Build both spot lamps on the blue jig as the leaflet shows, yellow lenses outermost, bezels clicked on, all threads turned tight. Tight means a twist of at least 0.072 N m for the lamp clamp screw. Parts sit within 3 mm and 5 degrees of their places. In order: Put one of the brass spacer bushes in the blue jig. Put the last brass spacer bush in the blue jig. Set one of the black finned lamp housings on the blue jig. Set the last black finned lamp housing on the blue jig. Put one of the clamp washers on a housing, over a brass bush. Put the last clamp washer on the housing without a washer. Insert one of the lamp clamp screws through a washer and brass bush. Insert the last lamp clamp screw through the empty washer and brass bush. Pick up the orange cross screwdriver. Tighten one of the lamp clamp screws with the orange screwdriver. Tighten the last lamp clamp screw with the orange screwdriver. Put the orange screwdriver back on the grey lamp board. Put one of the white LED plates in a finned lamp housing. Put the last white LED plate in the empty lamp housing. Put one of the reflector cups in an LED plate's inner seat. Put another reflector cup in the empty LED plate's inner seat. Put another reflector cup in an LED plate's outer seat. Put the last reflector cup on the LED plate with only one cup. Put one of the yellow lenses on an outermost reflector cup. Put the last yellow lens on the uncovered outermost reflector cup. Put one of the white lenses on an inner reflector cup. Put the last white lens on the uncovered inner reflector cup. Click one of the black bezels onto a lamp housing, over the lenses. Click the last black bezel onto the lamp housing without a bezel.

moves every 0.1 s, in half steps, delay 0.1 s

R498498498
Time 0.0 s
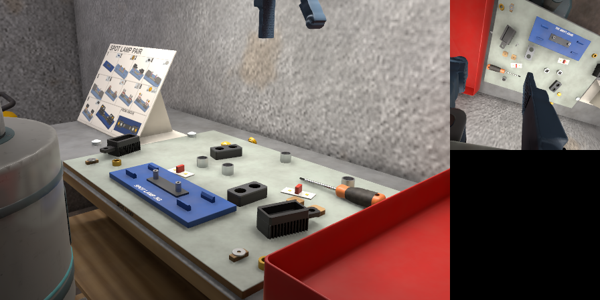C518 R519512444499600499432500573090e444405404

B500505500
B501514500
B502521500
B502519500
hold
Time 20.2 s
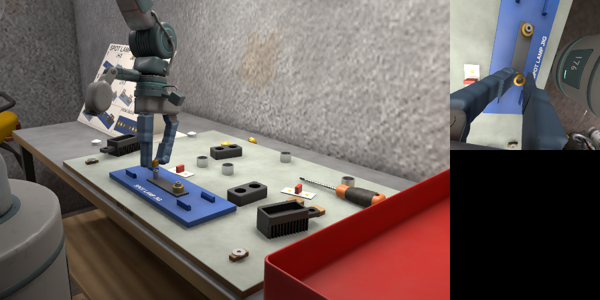C518 R461577457496596472422479441019e431438430

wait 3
R502502500502500498500
R504506499501500496500
R502506500
R500506500
R502502498
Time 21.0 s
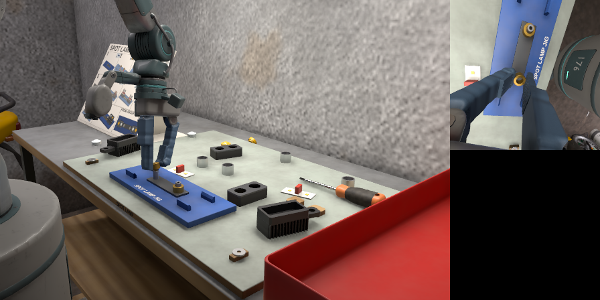C518 R461579457498596472422481441019e431438431

R501500494
R503498493
R503498493
R503498495508500506500
R503500495515500511500
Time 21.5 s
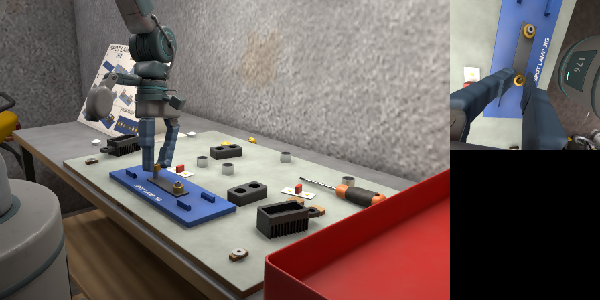C518 R462579456497596473422481441019e431439431

R501500496520500514500
R501500496518500514500
R500500498512500510500
R498500500
R498502500
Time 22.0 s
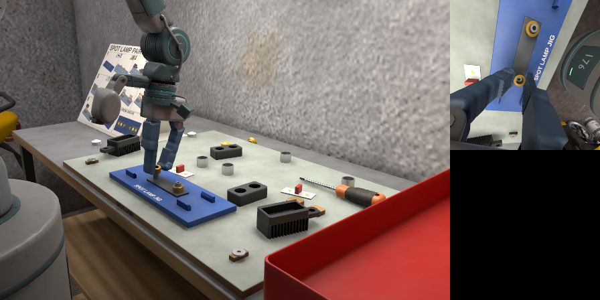C518 R462580456486598487424481438019e435438426

R498506500
R498510500
R498510498
R498512498
R500510498
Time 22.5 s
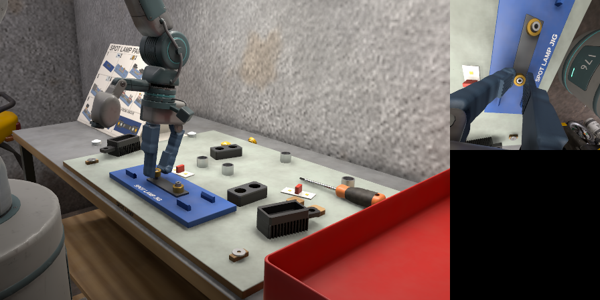C518 R462582456487598487424481438019e435438427

R500508498
hold
R500500498
hold
hold
R500498498
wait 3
R500498498500500500510
R500498498500500500507
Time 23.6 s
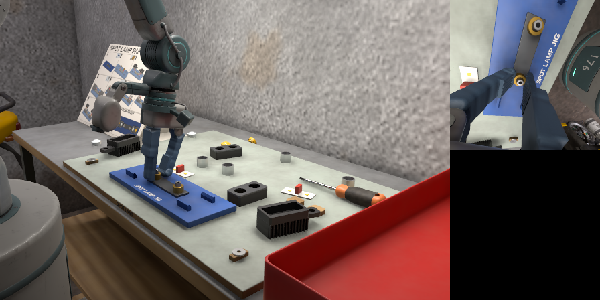C518 R462584456486598487424481438019e437439428

hold
hold
hold
R498496498
hold
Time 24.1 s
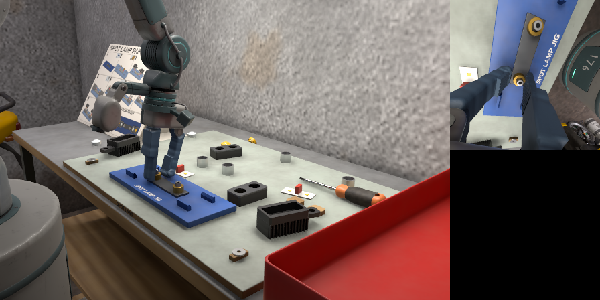C518 R462584456486598487424481438026e436439428

hold
R498498498
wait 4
R498498498
hold
hold
R498490498
R498478500500502500500
R492464510500504500500
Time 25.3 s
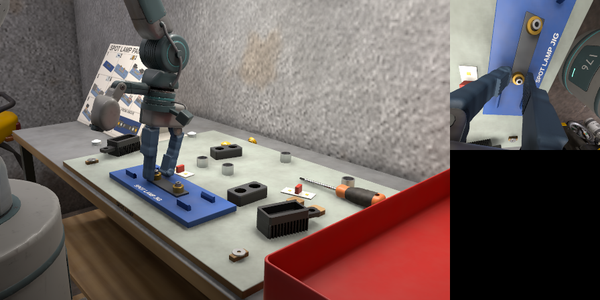C518 R461582456486598487424481438026e435438427

R483456526500508498500
R471458552499522494500
R460464570498538490530
R453472582497548488500
R452480587499554488500
